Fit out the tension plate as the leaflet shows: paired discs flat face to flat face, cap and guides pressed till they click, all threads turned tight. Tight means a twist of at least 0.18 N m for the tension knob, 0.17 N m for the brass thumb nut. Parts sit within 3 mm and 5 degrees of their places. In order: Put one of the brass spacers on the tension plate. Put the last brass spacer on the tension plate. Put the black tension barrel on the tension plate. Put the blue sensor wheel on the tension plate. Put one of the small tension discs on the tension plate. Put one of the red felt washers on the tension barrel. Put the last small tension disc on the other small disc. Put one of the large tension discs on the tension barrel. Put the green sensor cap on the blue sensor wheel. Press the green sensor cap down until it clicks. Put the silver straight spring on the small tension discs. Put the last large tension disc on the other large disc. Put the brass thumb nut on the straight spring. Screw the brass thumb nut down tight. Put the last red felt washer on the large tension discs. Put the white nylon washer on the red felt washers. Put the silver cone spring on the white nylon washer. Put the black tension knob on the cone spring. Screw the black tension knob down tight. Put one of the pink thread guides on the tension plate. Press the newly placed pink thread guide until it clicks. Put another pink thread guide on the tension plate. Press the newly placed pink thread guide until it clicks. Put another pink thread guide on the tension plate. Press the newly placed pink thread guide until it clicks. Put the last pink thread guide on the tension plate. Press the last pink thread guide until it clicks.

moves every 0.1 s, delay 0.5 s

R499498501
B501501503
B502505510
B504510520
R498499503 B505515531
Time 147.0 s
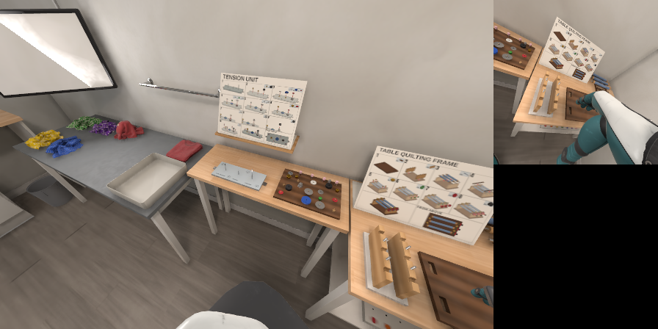C541 R602604256500600500574500567096t515488623i521606624m504606625r487607622l472604602e590612186 E548541

B507520540
B509525549
B510528558
B510531564
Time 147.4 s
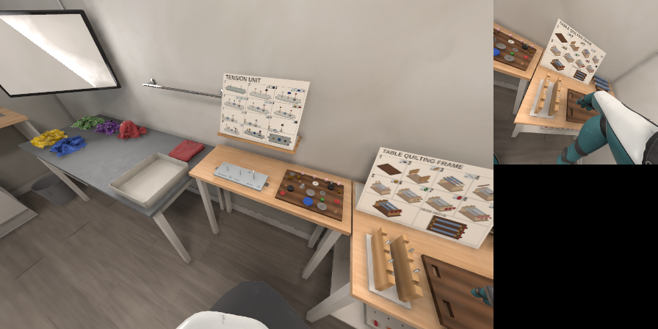C541 R602604257500600500575500567096t515488623i521606624m504606625r487607622l472604602e589612188 E548541

B511534569
B512537573
B513538577
B513539580
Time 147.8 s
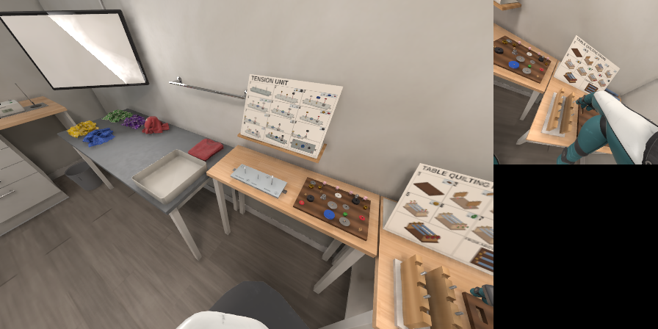C541 R602604257500600500575500567096t515488623i521606624m504606625r487607622l472604602e589612184 E548541

B513539579
B512539577
B512538575
B511535572
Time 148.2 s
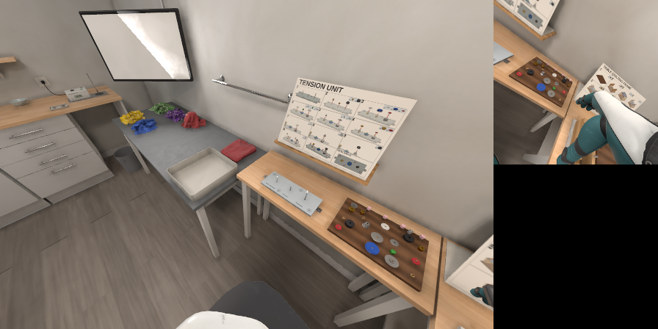C541 R602604257500600500574500567096t515488623i521606624m504606625r487607622l472604602e589612187 E548541

B511532567
B510529560
B509526552
B508522544
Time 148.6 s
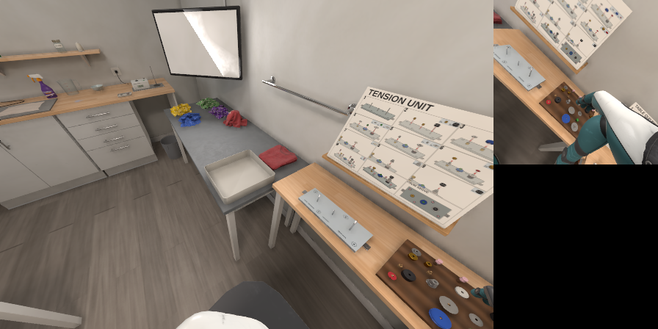C541 R602604256500600500574500567096t515488623i521606624m504606625r487607622l472604602e589612181 E548541

B506518536
B505513526
B503508516
hold
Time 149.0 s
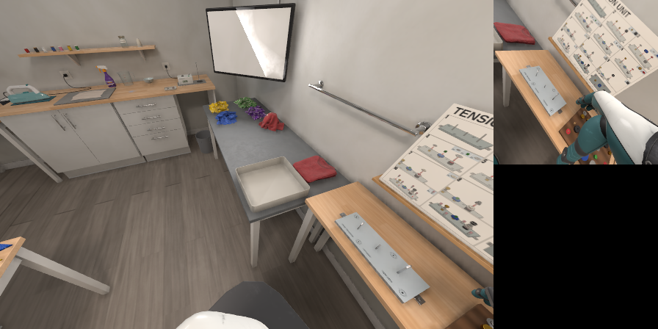C542 R603604256500600500574500567096t515488623i521606624m504606625r487607622l472604602e590612184 E548541

hold
hold
hold
hold
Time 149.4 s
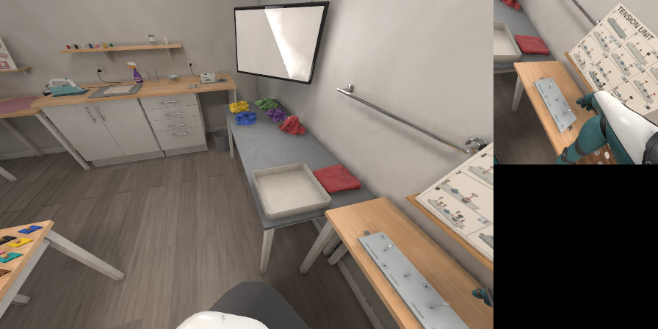C542 R603604256500600500574500567096t515488623i521606624m504606625r487607622l472604602e590611184 E548541

hold
hold
hold
hold
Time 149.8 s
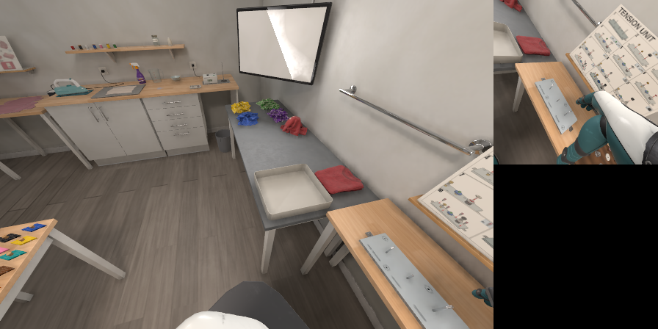C541 R603604256500600500574500567096t515488623i521606624m504606625r487607622l472604602e590612185 E548541

E492500
E473500
E444500
E413501
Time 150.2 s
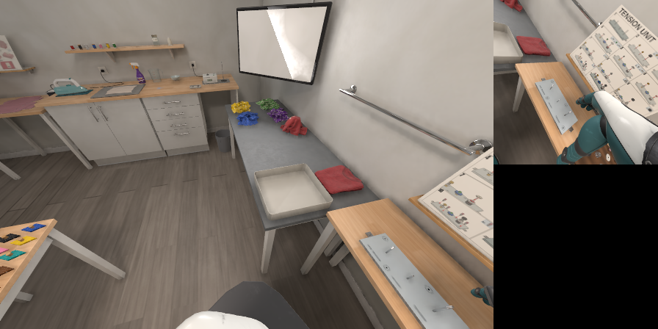C541 R603604256500600500574500567096t515488623i521606624m504606625r487607622l472604602e590612186 E548541

E385501
E362501
E349501
E343501
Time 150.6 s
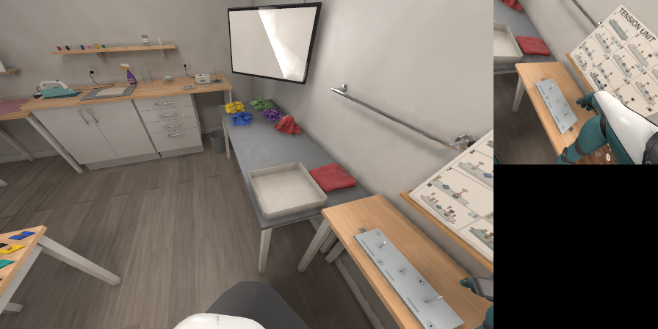C542 R599604266500600500568500574096t515488623i521606624m504606625r487607622l472604602e594612195 E542541

E347501
E361501
E382501
E410501
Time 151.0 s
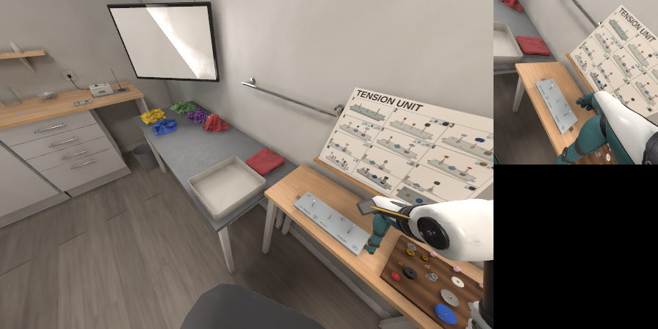C542 R563604313500600500519500598096t515488623i521606624m504606625r487607622l472604602e596612250 E511541

E443500
hold
hold
hold
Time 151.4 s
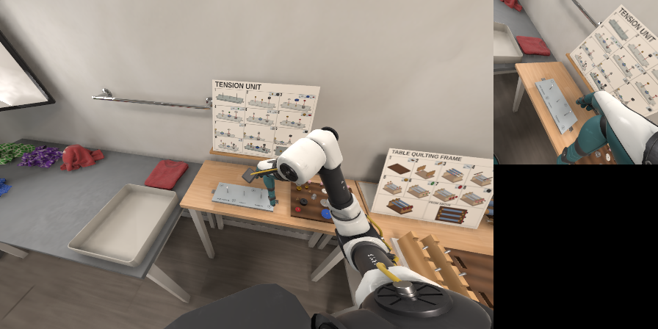C542 R500604335500600500457500590096t515488623i521606624m504606625r487607622l472604602e564611303 E475541

hold
hold
hold
hold
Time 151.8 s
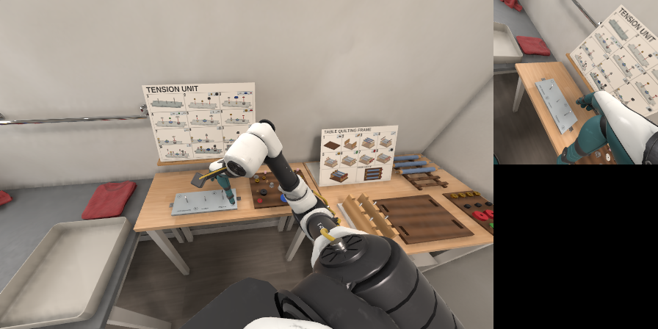C542 R479604333500600500440500580096t515488623i521606624m504606625r487607622l472604602e548612314 E463541

hold
Ri501500500r500487501l500497502
Ri502500500m501500500r500460494l502476507
Ri502500500m502500500r502439468l506444494
Rm502500500r503450451l507440465
Rr502476457l504463454
Rr501495479l501492467
Rl500501486
Rr500500495l501501495
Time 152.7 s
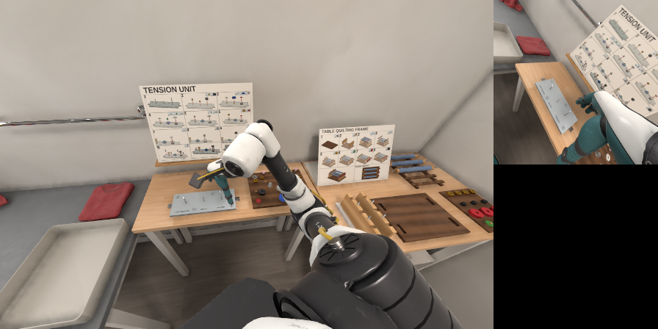C542 R479604333500600500440500580096t515488623i522605624m505606625r487577620l473588608e548612314 E463541

Rr500501495
R497499498499500501500
R495500497498501503500
R492502496497502506500
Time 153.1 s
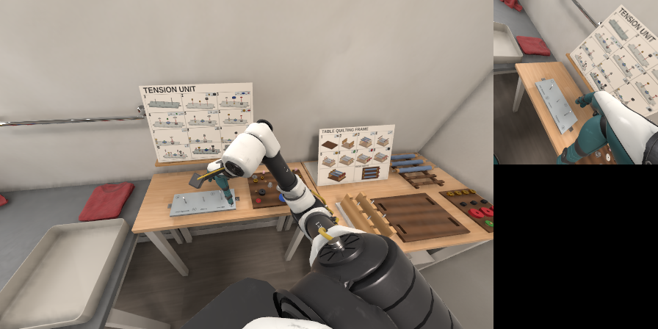C542 R479604333500600500440500580096t515488623i523606624m506606625r490539571l478539563e548612314 E463541

R490503494495502508500
R488503493493503510500
R486503492491504511500
R483503490489504514500
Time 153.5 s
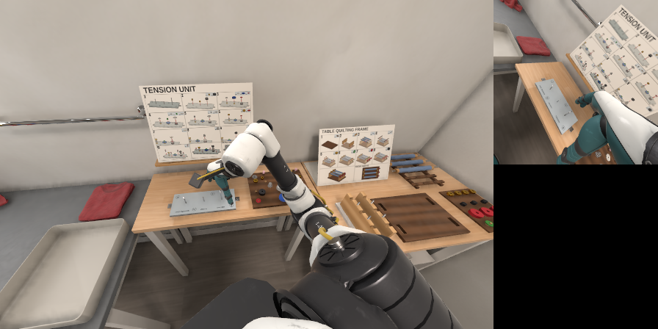C542 R478604333499600499440500580096t515488623i523606624m506606625r490540567l479539560e548612314 E463541

R481503489487505516500
R481502489485507517500
R481500487481508519500
R481498487478510520500
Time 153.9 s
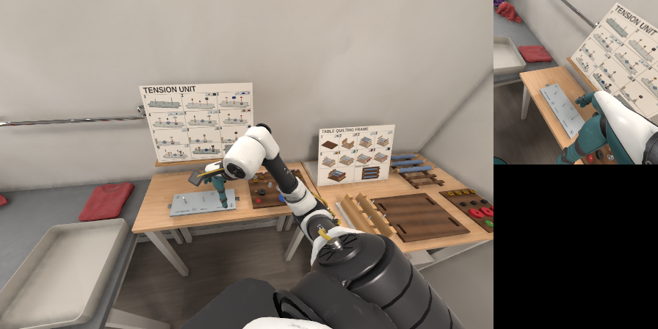C542 R473605330486599490444500583096t515488623i523606624m506606625r490540566l479539560e550613311 E463541

R482496488475511521500
R483493489473512522500
R485491492470514523500
R488489496466515523500
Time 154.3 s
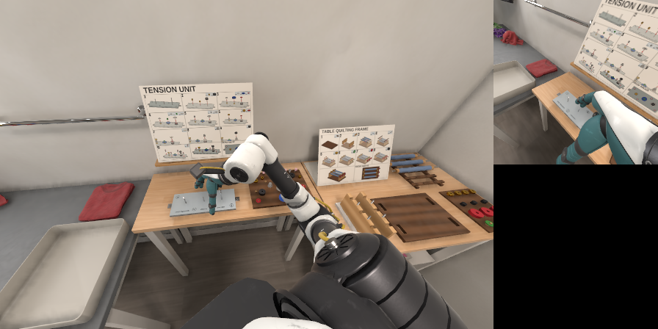C542 R466607326465591476449504586096t515488623i523606624m506606625r490540566l479539560e553615308 E463541

R492488502464516523500
R495487507461518523500
R500488513460518523500
R505490519459519523500
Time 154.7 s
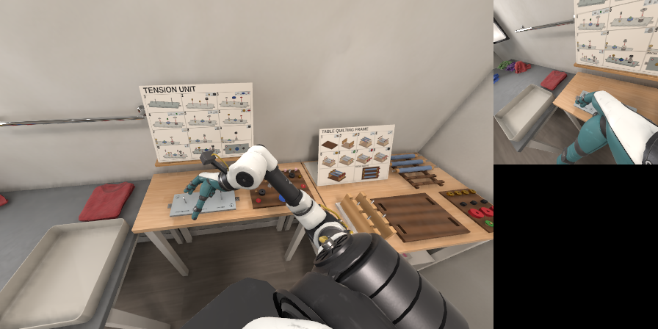C542 R456604320432557454461525589096t515488623i523606624m506606625r490540566l479539560e561618301 E463541

R510493526457520523500
R516498531457521523500
R522503535457521523500
R527509537459521523500
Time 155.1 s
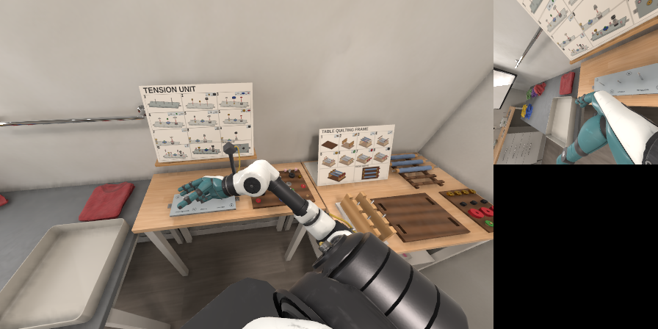C542 R452598321411510455467555577096t515488623i523606624m506606625r490540566l479539560e566619296 E463541

R531515539460522523500
R535521537462523522500
R540525535464523522500
R543528532467523521500
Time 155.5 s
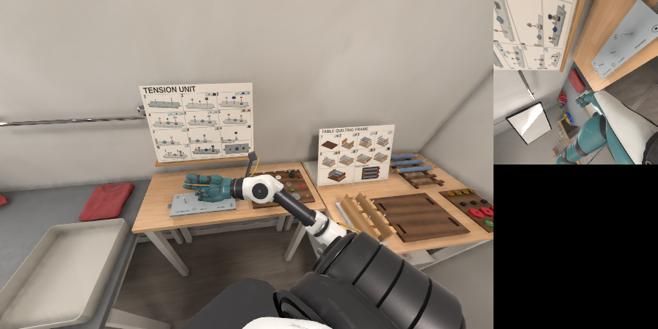C542 R458593336410457499460583538096t515488623i523606624m506606625r490540566l479539560e576618287 E463541

R544531528469523520500e513493488
R545533523472524520500e513494488
R544532518476523519500
R544531514479522517500
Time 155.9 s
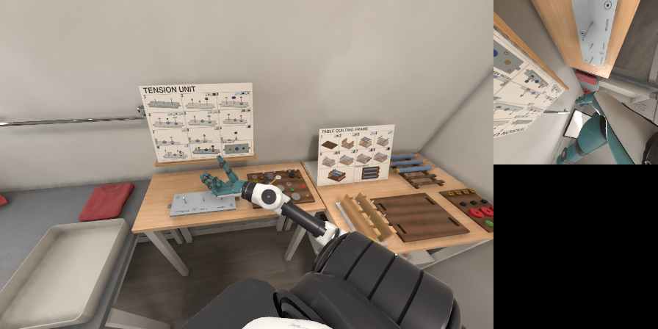C542 R474601355436446555438578505096t515488623i523606624m506606625r490540566l479539560e582616280 E463541

R541529509482520515500
R538527506485519513500
R534523504488517511500
R530519502491515509500
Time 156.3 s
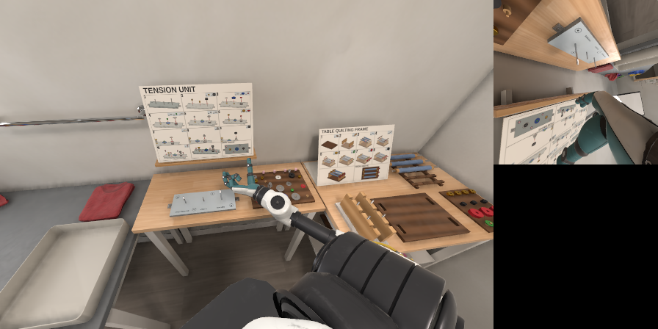C542 R496616368476466591418557499096t515488623i523606624m506606625r490540566l479539560e587613275 E463541

R525516500493513508500
R519512499494510506500
R512508499496507504500
R506504500498504502500
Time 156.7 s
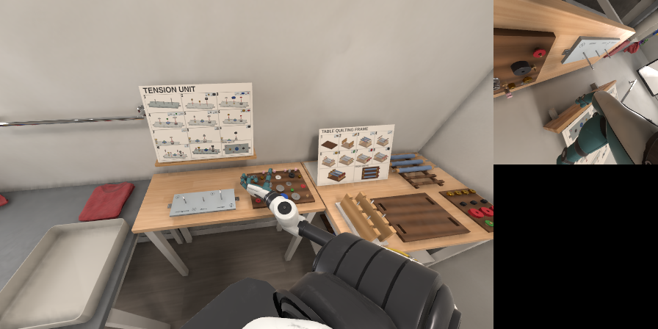C542 R515630373509490599409539512096t515488623i523606624m506606625r490540566l479539560e590611271 E463541

hold
R499499500
hold
hold
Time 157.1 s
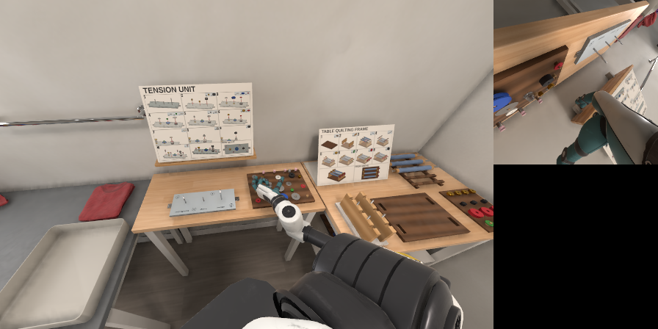C542 R526637373526502597408531524096t515488623i523606624m506606625r490540566l479539560e592609269 E463541

hold
hold
R497497500
hold
R497498500
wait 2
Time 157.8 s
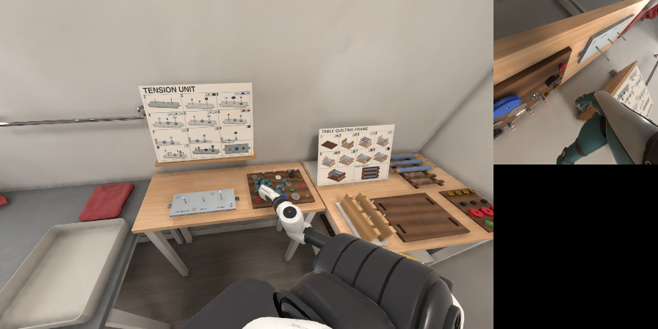C542 R528638373528503596408530526096t515488623i523606624m506606625r490540566l479539560e592609269 E463541

R507497512495504503500t500502501i500497501m500498500
R514496525490508506500t500512501i500485501m500488500
R515496531488509507500t500511501
R514497532486509507500t500513501i501489500m500488500
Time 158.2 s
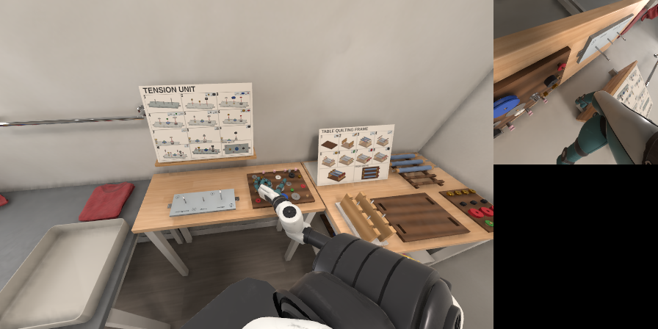C542 R527637373528503596408530526096t515488623i523606624m506606625r490540566l479539560e592610269 E463541

R512497531485507507500t500512500i501490500m500488500
R510496528485506507500t500512500i500489500m500488500
R508496525485505507500t500511500i500489500m500488500
R506496523485504507500t500511500i500488500m500488500
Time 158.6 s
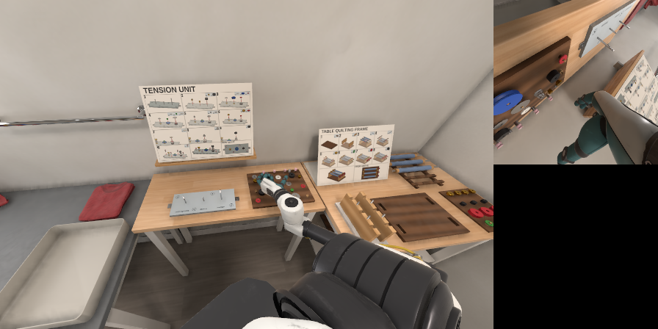C542 R533637381536516592409526531082t515497624i523592626m506597625r490540566l479539560e592608276 E463541

R505495520485504507500t500510500i500488500m500488500
R504494517484504507500t500509500i500492500m500488500
R503494514484503507500t500510500i500494500m500495500
R501494512485502507500t500503500m500495500
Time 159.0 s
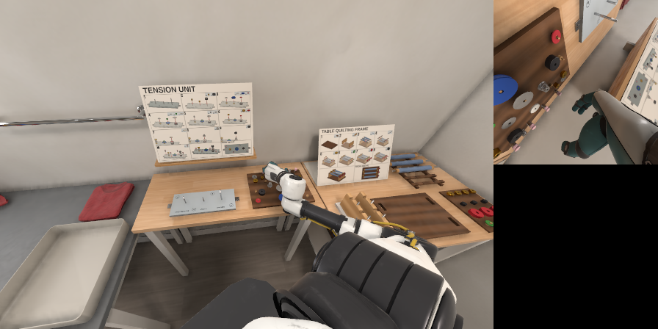C542 R538637393541540582409524534055t515511625i524580626m506582625r490540566l479539560e592601288 E463541

R501495509484502508500t500504500
R501495507484503508500t500503499i500497499m500497499l500500499
R500497504485503509500t500508498i499496499m500496499r500500498l500500498
R498500503486502509500t500501500i499500500m501500500r500500499l500500499
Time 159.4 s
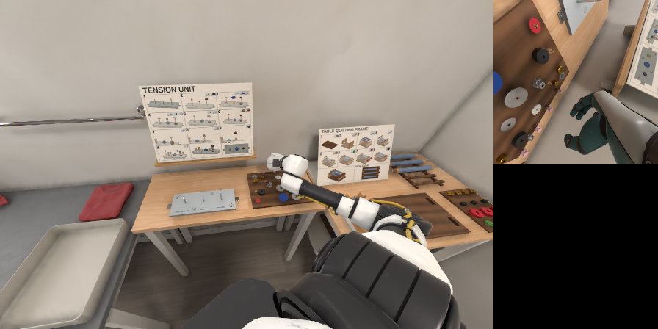C542 R540636400540561568408522533031t515523625i524568626m506568625r490540566l479539560e591594298 E463541

R496502502486502510500i500502500m500501500r500500501l500500501
R494505502486502510500r500500501l500500501
R492509502486501510500m500501500
R489513502487501511500
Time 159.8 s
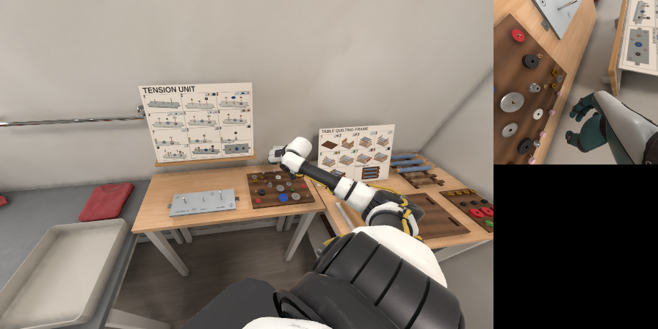C542 R541636403533579551407519532021t515529624i524564625m506565625r490540566l479539559e588591304 E463541

R485517501487502511500
R480521501486502510500
R474526499486501510500
R470528497487500509500
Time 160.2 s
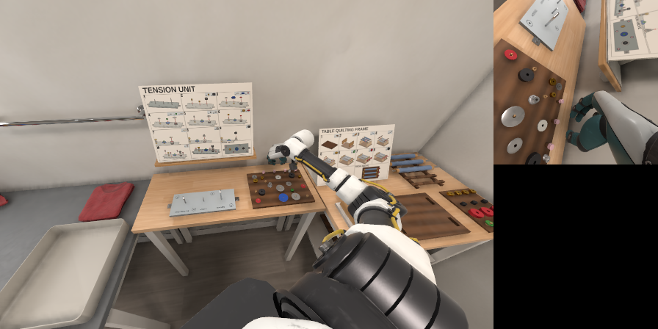C542 R538639404522592532406511531024t515528624i524566625m506566625r490540566l479539560e580595309 E463541

R474523496489500506500
R481515496493500503500
R490506497497500501500
hold
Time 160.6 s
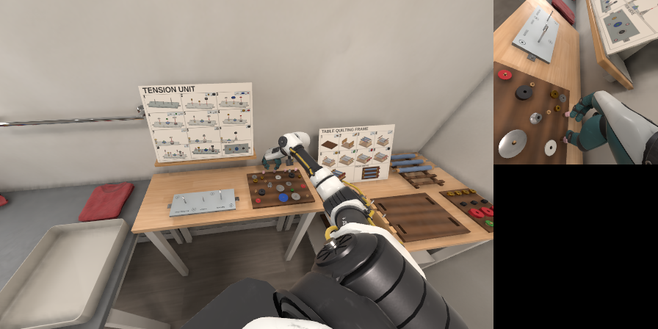C542 R529650404507599512405503531024t515527625i524566625m507566625r490540566l479539560e565602315 E463541

hold
hold
hold
hold
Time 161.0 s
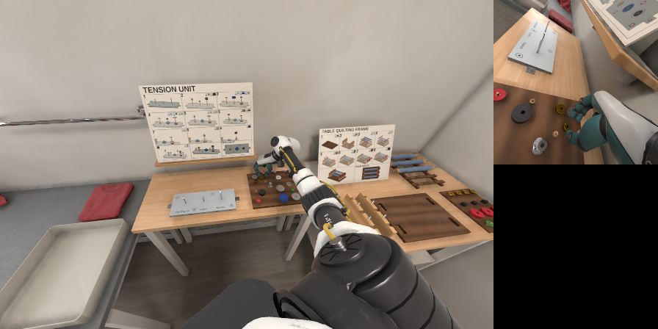C542 R521658402500600500405500531024t515527625i524566625m507566625r490540566l479539560e554604318 E463541

hold
hold
R501498497
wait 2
R500497498
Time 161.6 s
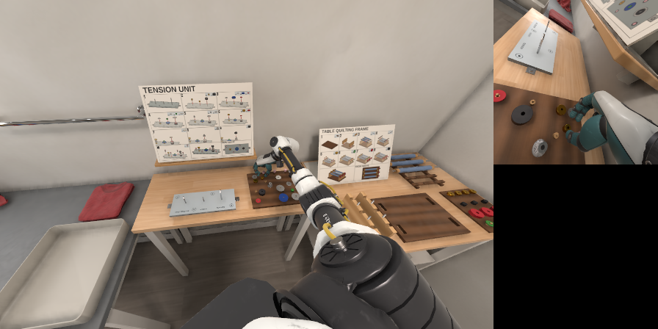C542 R521658402501600500405501531024t515527625i524566625m507566625r490540566l479539560e554604318 E463541

hold
hold
R500501499
R500505499
R500508499
